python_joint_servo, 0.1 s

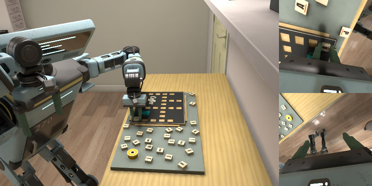R joints 163 50 -87 114 -51 109 -109, 367 -227 1136, 0 0 -100, 0 -100 0, 110. L joints 124 72 -97 137 86 -86 -5, 364 294 844, 1 0 -100, -94 -34 -1, 26. Torso joints 340. Base. Camera 929 -628 1505, -45 78 -44, 88 47 -7
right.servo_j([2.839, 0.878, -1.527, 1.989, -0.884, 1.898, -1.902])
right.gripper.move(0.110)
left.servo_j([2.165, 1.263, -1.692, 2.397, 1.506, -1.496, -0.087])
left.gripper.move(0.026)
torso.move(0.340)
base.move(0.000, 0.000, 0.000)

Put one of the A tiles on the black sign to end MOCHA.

left.servo_j([2.162, 1.263, -1.694, 2.397, 1.503, -1.495, -0.087])
left.gripper.move(0.041)
